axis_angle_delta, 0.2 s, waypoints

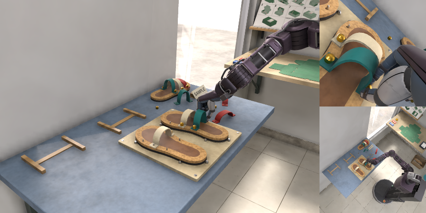R 593 -72 44, 2 0 -100, 99 -16 2, 2, tips 13 29 105, 13 49 106, 5 37 58, -9 35 51, -18 33 47. Base. Camera 339 784 513, 41 -80 -44, -89 -46 2

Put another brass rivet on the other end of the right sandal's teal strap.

position: 0.0 0.0 -0.1; gripper: 0.2; thumb: 0.0 -0.1 0.0; index: 0.0 0.2 0.0; middle: 0.0 0.0 0.1; ring: 0.0 0.0 0.0; little: 0.1 0.0 0.0
base: 0.0 0.0 0.0
